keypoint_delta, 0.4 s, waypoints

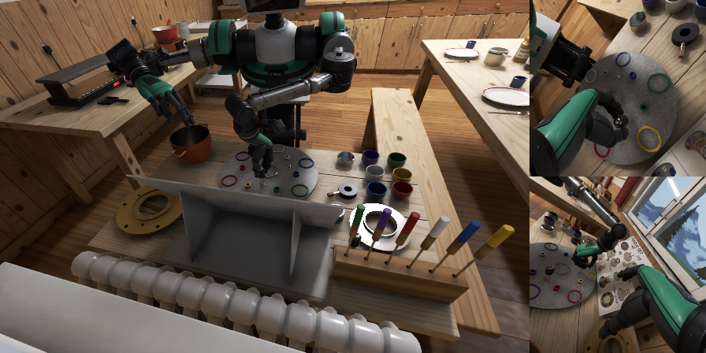R -268 317 608, 20 97 -16, 73 -25 -63, 96, tips 15 -12 123, 23 106 124, 6 106 125, -10 40 67, -21 39 60. L -48 474 555, -16 95 -27, -48 -32 -82, 25, tips 17 -27 124, 23 -66 125, 7 -66 125, -10 -43 56, -22 -42 51. Base. Camera 1261, -5 67 74, 100 7 0

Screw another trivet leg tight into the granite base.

R500500500500500500500500500t500500500i500500500m500500500r500500500l500500500 L500500500498498495503501504t499502500i500498500m500497500r500502506l501502505 B500500500
